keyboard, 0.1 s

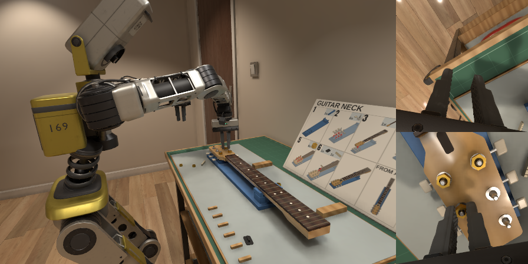R 100 326 955, 0 100 0, -100 0 -2, 13. L -109 238 1205, 0 100 1, 88 0 -48, 25. Base. Camera 402, -2 26 97, 100 8 0

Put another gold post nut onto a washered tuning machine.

R> z15
